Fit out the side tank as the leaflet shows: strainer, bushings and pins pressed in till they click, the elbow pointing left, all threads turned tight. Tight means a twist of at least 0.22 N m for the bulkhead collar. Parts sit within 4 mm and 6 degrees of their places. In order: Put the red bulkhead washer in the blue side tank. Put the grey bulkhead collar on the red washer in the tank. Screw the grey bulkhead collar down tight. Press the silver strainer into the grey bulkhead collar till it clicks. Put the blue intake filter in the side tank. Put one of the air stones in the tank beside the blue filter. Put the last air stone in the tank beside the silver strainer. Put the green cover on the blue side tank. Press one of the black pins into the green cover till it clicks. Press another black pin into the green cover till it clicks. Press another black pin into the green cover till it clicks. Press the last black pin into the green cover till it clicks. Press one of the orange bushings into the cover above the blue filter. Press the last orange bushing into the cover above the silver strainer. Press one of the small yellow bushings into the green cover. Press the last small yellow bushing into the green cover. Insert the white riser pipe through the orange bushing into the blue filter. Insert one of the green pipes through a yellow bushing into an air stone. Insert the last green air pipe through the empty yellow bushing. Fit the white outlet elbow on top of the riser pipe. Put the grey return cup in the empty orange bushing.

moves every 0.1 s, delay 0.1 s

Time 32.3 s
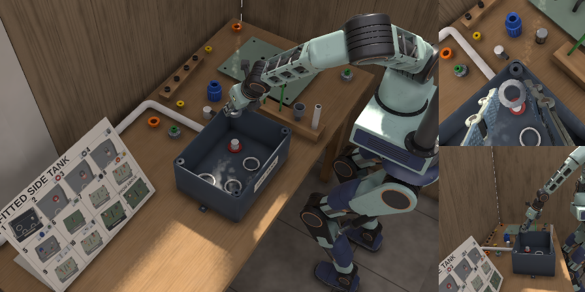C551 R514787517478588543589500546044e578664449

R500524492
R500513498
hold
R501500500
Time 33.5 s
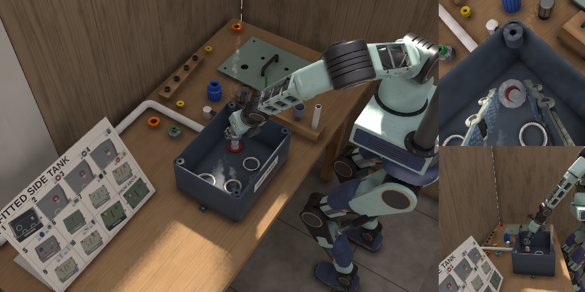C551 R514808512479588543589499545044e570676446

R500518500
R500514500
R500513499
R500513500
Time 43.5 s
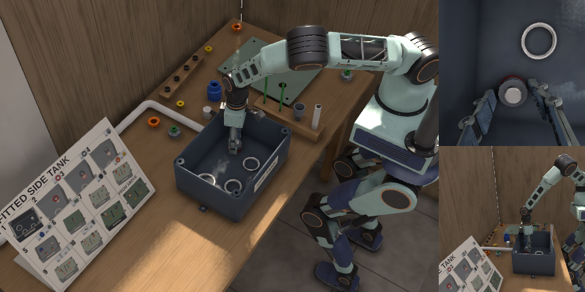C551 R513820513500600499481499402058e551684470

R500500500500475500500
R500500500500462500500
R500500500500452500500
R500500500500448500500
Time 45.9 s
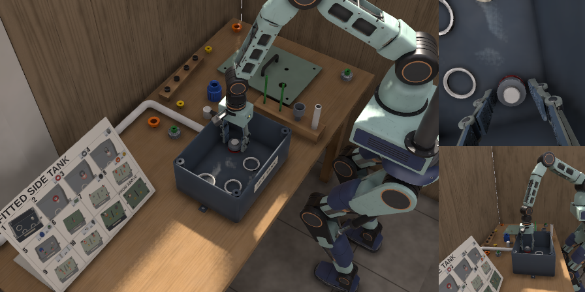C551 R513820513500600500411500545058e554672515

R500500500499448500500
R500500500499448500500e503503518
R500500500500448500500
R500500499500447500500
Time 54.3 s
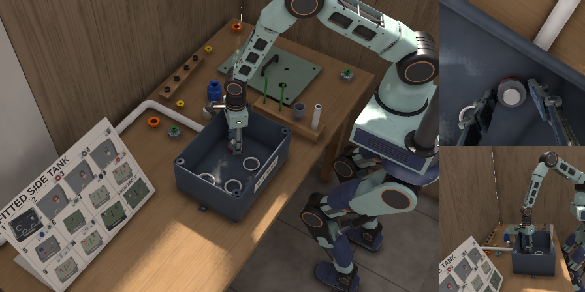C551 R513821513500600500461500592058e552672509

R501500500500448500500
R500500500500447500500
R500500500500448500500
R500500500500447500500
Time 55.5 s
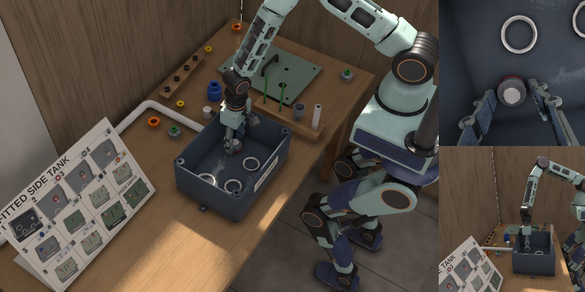C551 R513820513500600500457500410058e557676532

R500501500500468500500
R500500500500482500500
R500500500
hold
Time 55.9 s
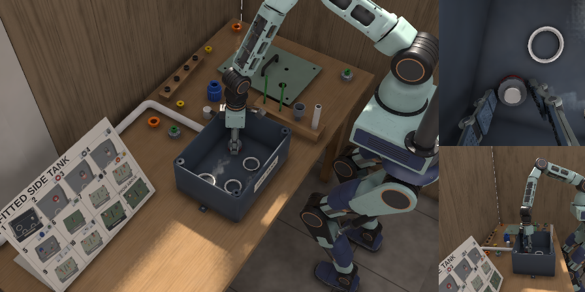C551 R513820513500600500495500400058e558679537

R501501499500501500460
R500500500500501500460
R500500500500500500460
R500500500499500500460
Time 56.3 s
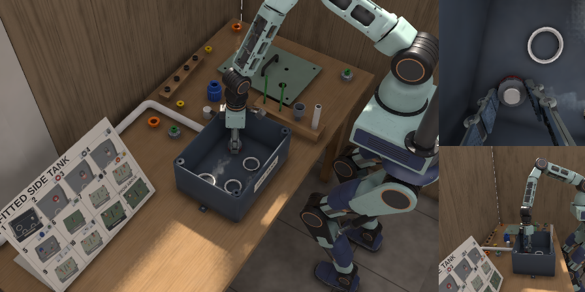C551 R513820513500600500494500400045e558679537

R500500500500500500490
R500500500500500500490
R500500500500502500490
R500500500500512500500
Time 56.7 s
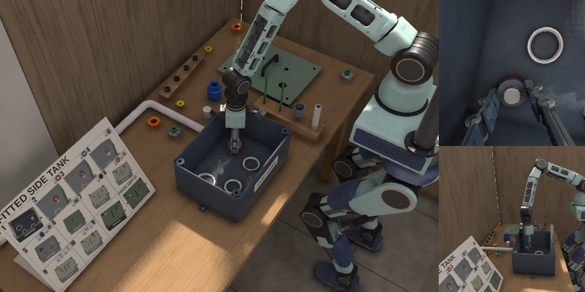C551 R513820513500600500494500400045e558679537

R500500500500525500500
R500500500500538500500
R500500500500548500500
R500500500500552500500
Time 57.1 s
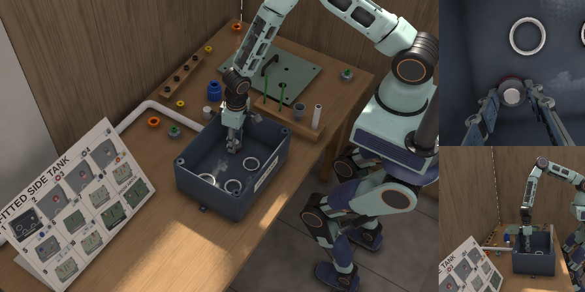C551 R513821513500600500452500412045e557677534

R500500500500553500500e495493477
R500500500500553500500
R500500500500553500500
R500500500500553500500
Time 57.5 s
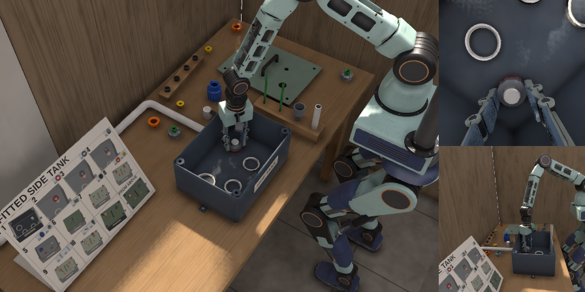C551 R513821513500600499404500473045e555674525

R500500500500552500500
R500500500500553500500
R500500500500553500500
R500500500500553500500
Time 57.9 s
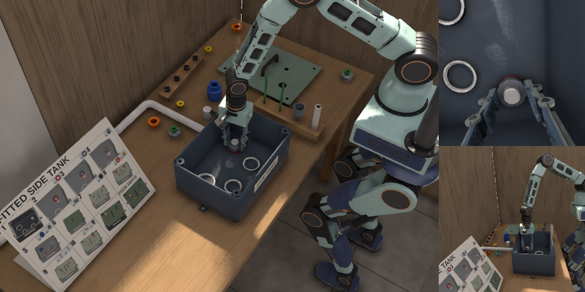C551 R513821513500600499413500550045e554673517

R500500500500553500500
R499500500500552500500
R499500500500553499500
R499500500500553499500
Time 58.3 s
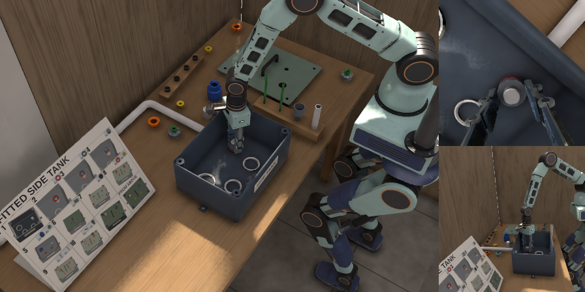C551 R513821513500600499475501597045e553672509

R500500500500553500500e497502477
R500500500500552500500
R500500500500553500500
R500500500500553500500
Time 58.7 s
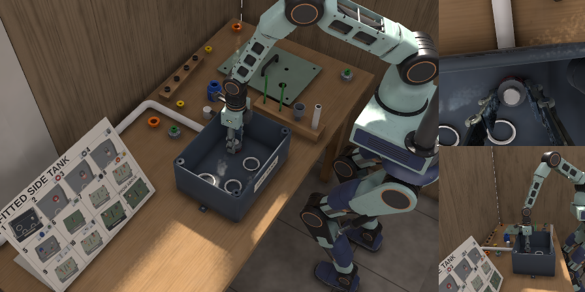C551 R513821513500600499553500585045e551673500

R500500500500552500500
R500500500500552500500
R500500500501553500500
R500500500501552500500
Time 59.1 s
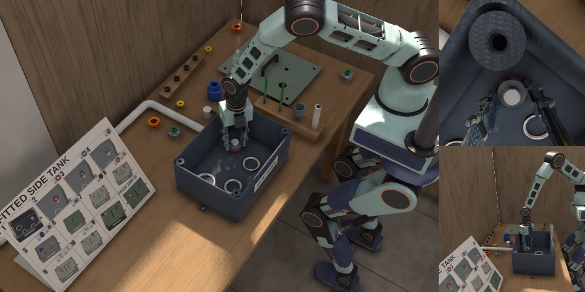C551 R513821513500600499599500512045e551675490

R500500500500553500500
R500500500500553500500
R500500500501552500500
R500500500501553499500
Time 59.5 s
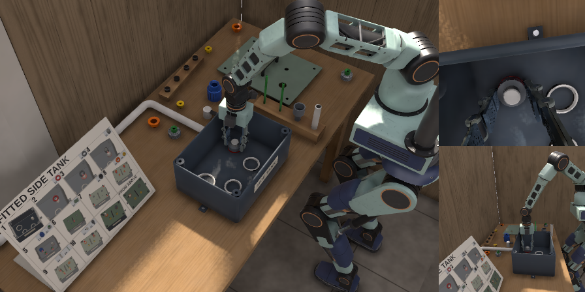C551 R513821513500600499584500446045e550677483

R500500500500553500500
R500500500500553500500
R500500500500551500500e501513480
R500500500500542500500
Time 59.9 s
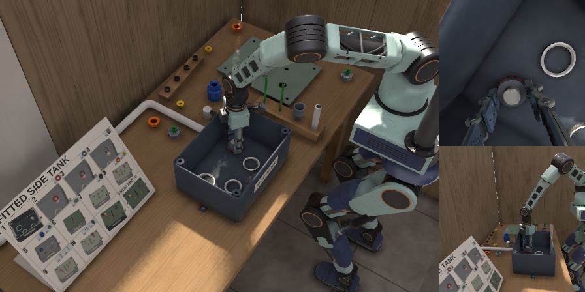C551 R513821513500600500511500401045e551683473

R500500500500533500500
R500500500500519499500
hold
hold
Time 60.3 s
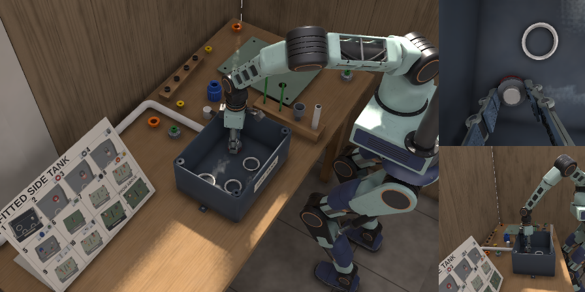C551 R513821513500600499482500402044e551685470

hold
R500501500500502500515
hold
hold
hold
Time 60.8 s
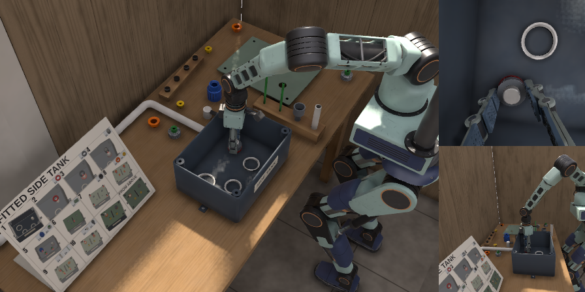C551 R513821513500600499481500402055e551685470

hold
hold
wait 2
R500487500
R500473500
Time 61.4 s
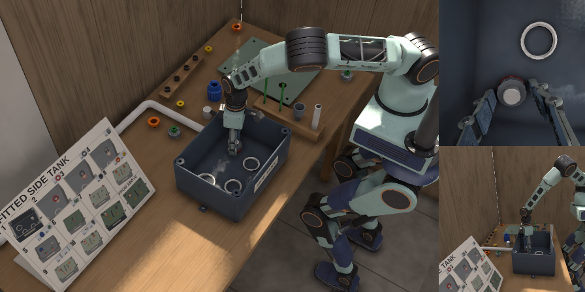C551 R513822513500600499481500402059e551685470

R500460500
R501455500
R500450501500499500500
R501450504500498500500e519473495
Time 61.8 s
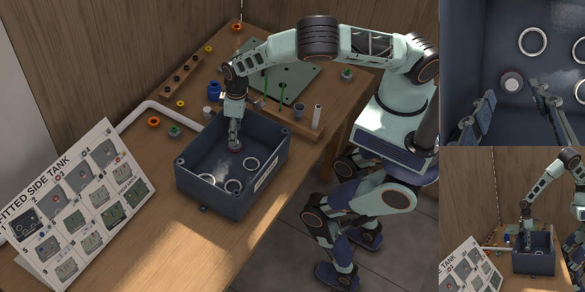C551 R513806513500600499481499402059e557675468

R501454512500493499500
R502461519500488499500
R502471525500485499500
R503480528500483500500
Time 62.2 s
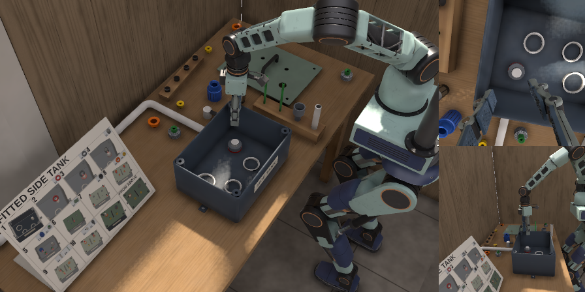C551 R514784519500600499493499400059e564661471

R503489529500482500500
R503495530501482500500
R503501529501482499500
R503504529500482499500
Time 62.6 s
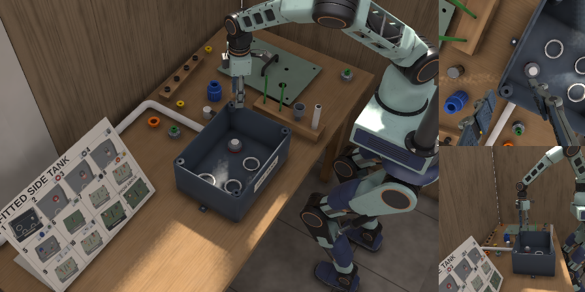C551 R515780530500600500517500401059e564659478

R503507529500482500500
R503510529500483501500
R504513528500483500500
R504515530500482500500
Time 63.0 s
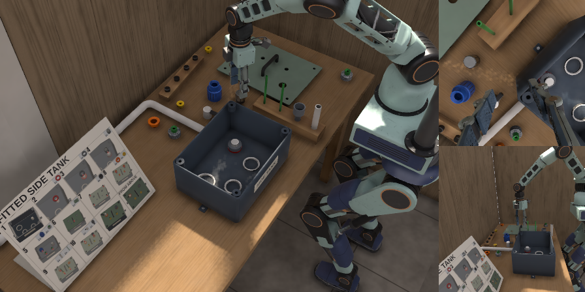C551 R516784544500600500546500411059e560661492

R503518529500482500500
R503522529500482501500
R503526529501482501500e490516526
R504528529501482500500e489520527
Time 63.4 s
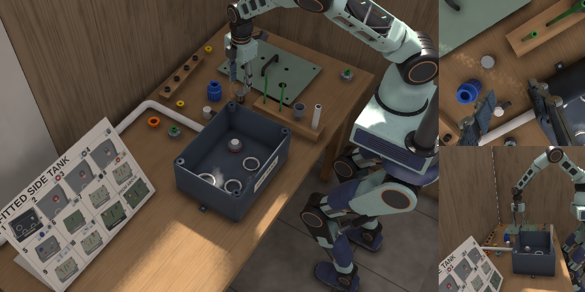C551 R517791555500600499565499424059e557664501

R503531527500483500500e490521529
R503533526500485501500
R502528520500488501500
R501519512500492501500
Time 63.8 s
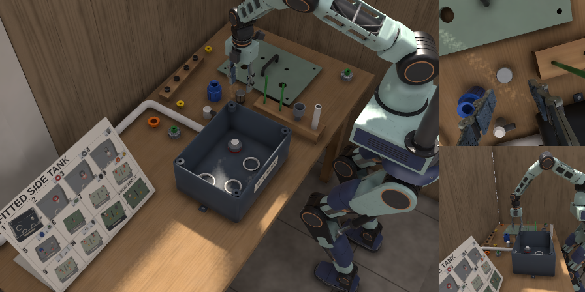C551 R519806568500600499584499445059e552676516

R500510506
R501503502501499500500
hold
hold
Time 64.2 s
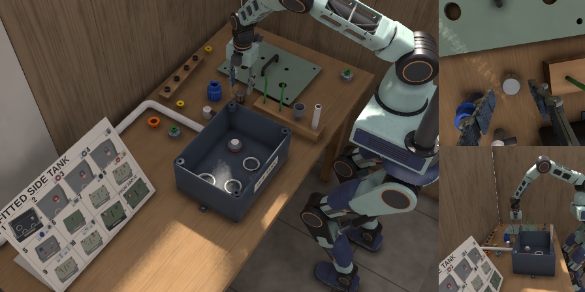C551 R519810571500600499587500450059e551678518

R500509501500501500491
R499517501
R499521500500500500500
R500519500
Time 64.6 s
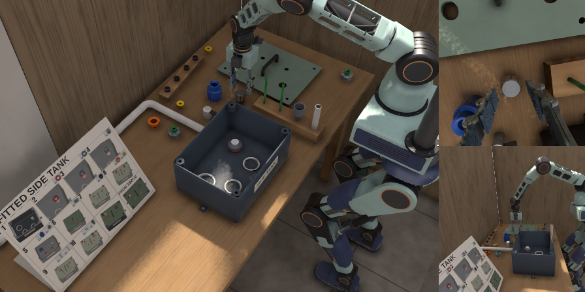C551 R519813571500600500586500449050e550680519

R500518500
R499516500
R500509500
hold
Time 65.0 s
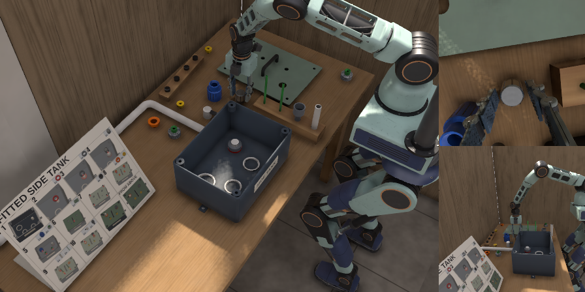C551 R519821571500600500586500450050e549685521

hold
R500500500500500500460
R500501500500500500460
R500500500500500500460
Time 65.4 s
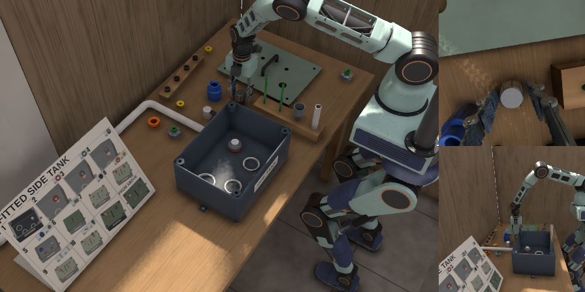C551 R519822571500600500586500449049e549686521

R500500500500500500460
hold
hold
hold
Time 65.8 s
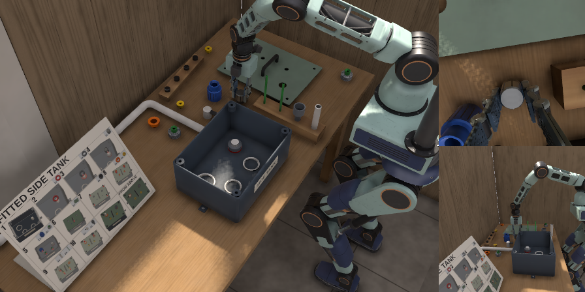C551 R519822571500600500586500449035e549686521

hold
R500488500
R500474500
R500461499
R500455497500499500500
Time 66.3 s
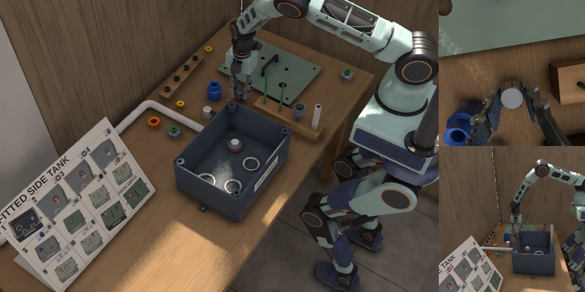C551 R519817571500600500586500450034e550682520

R499451491500497500500
R498452483500494499500e514470477
R497458474500491499500e514473473
R496462466499488499500
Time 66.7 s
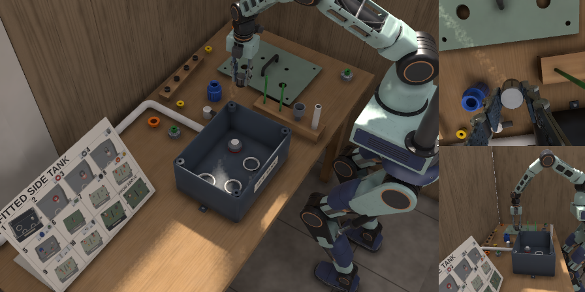C551 R519796567499600500589501454034e556668513

R496468461499486499500
R496474457500485499500
R495481453500484499500
R494487451500483499500
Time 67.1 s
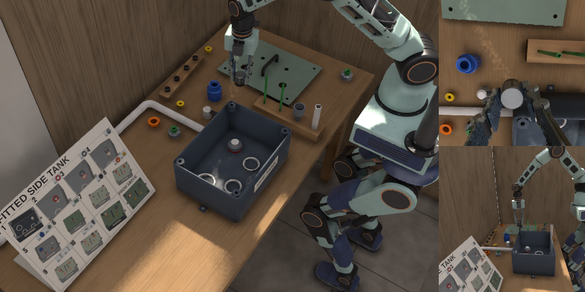C551 R517781548499600500597501475034e566654498

R494495451499483499500
R495502451499483500500
R495512453499484500500
R495522456500485500500
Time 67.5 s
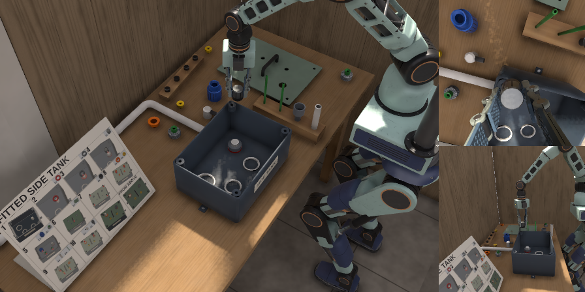C551 R515779529500600500600500498034e569651491

R496531466500488500500
R498535477499492500500
R499530489499496500500
R499522496e489512498
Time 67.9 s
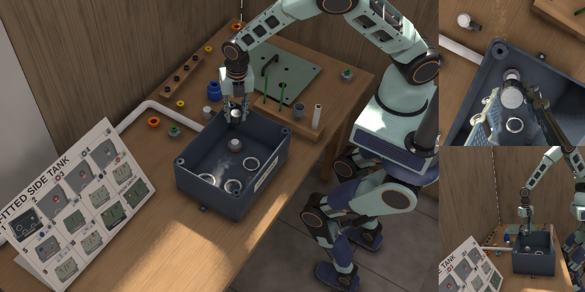C551 R513793513501600500599499516034e563658487

R500511499
R500504499
hold
hold
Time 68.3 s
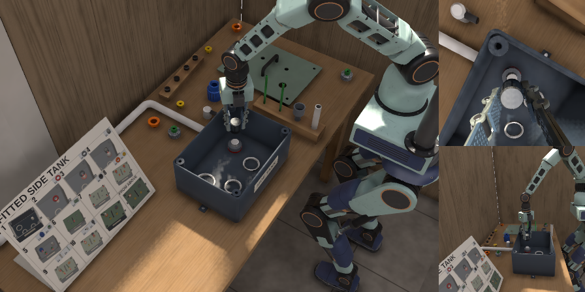C551 R513797513500600500599500517034e562660486

R500511500
R500523500
R500530500
R500529500
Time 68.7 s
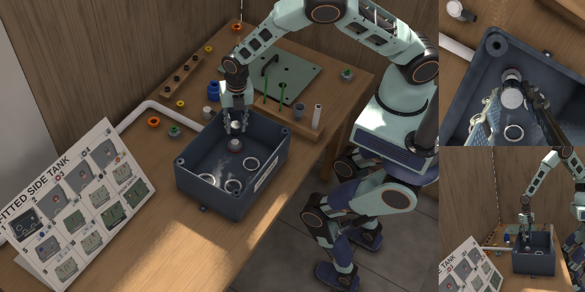C551 R513802513501600500599499517034e559663487

R500523500
R500516501
R500513500
R500513500
